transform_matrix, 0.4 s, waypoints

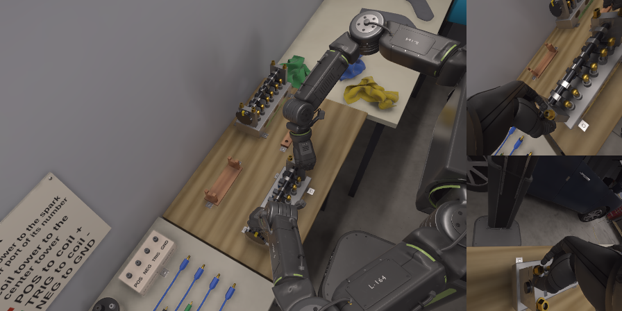R 420 -23 161, 14 -15 -98, -66 72 -21, 14, tips 13 21 104, 13 58 105, 5 36 62, -8 33 55, -18 33 50. L 439 231 160, -21 7 -97, -92 31 22, 14, tips 13 -21 104, 13 -58 105, 6 -37 62, -9 -33 56, -18 -32 50. Base. Camera 275 560 1108, 33 -45 -83, -88 -46 -10
right matrix: -0.733 -0.665 0.142 0.420 -0.680 0.717 -0.153 -0.023 0.000 -0.209 -0.978 0.161; gripper: 0.014; thumb: 0.013 0.021 0.104; index: 0.013 0.058 0.105; middle: 0.005 0.036 0.062; ring: -0.008 0.033 0.055; little: -0.018 0.033 0.050
left matrix: -0.320 -0.924 -0.211 0.439 -0.948 0.312 0.070 0.231 0.001 0.223 -0.975 0.160; gripper: 0.014; thumb: 0.013 -0.021 0.104; index: 0.013 -0.058 0.105; middle: 0.006 -0.037 0.062; ring: -0.009 -0.033 0.056; little: -0.018 -0.032 0.050
base: 0.000 0.000 0.000

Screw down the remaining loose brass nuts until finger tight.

right matrix: 0.159 -0.966 0.203 0.419 -0.987 -0.154 0.036 -0.024 -0.004 -0.206 -0.979 0.161; gripper: 0.013; index: 0.012 0.057 0.105; ring: -0.008 0.033 0.054; little: -0.017 0.033 0.050
left matrix: 0.578 -0.798 -0.171 0.440 -0.816 -0.565 -0.119 0.232 -0.002 0.208 -0.978 0.160; index: 0.012 -0.058 0.105
